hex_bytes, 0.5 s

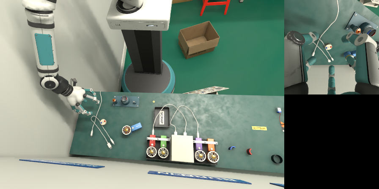R -387 751 266, 30 94 -16, 75 -34 -57, 92, tips 0 -60 147, 48 -16 147, 30 41 147, -30 42 147, -50 -16 147. Base. Camera 1681, -12 92 38, 99 13 0

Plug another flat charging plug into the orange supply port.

B5569177B65277BABDAA18008D08017428418027977728028767688018D7841801800800800
